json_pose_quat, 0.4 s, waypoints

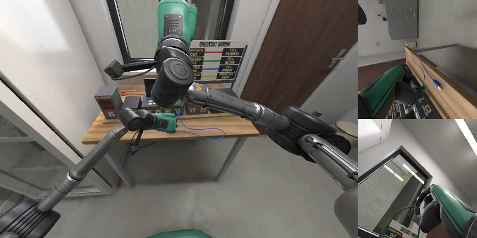R 539 -30 1257, 96 -14 -24, 24 -3 97, 0, tips 18 39 107, 20 52 109, 7 45 63, -10 43 56, -22 42 51. L 541 -5 898, 76 -7 -64, 22 97 14, 0, tips 15 -36 124, 17 -57 125, 6 -45 63, -10 -43 55, -22 -42 51. Base. Head -6 34. Camera 147 -9 1292, 74 -8 -67, -10 -99 1
{"right": {"position": [0.539, -0.030, 1.257], "rotation": [0.468, 0.595, 0.517, 0.401], "gripper": 0.000, "thumb": [0.018, 0.039, 0.107], "index": [0.020, 0.052, 0.109], "middle": [0.007, 0.045, 0.063], "ring": [-0.010, 0.043, 0.056], "little": [-0.022, 0.042, 0.051]}, "left": {"position": [0.541, -0.005, 0.898], "rotation": [0.422, 0.129, 0.897, 0.020], "gripper": 0.000, "thumb": [0.015, -0.036, 0.124], "index": [0.017, -0.057, 0.125], "middle": [0.006, -0.045, 0.063], "ring": [-0.010, -0.043, 0.055], "little": [-0.022, -0.042, 0.051]}, "base": [0.000, 0.000, 0.000], "head": [-0.100, 0.601]}

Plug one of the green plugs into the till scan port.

{"right": {"position": [0.522, -0.063, 1.196], "rotation": [0.431, 0.581, 0.561, 0.403], "thumb": [0.018, 0.049, 0.101], "index": [0.021, 0.041, 0.101], "little": [-0.021, 0.041, 0.051]}, "left": {"position": [0.539, 0.021, 0.910], "rotation": [0.515, 0.281, 0.806, 0.083], "thumb": [0.016, -0.046, 0.120], "index": [0.018, -0.047, 0.122], "middle": [0.006, -0.045, 0.062], "ring": [-0.010, -0.043, 0.056]}}
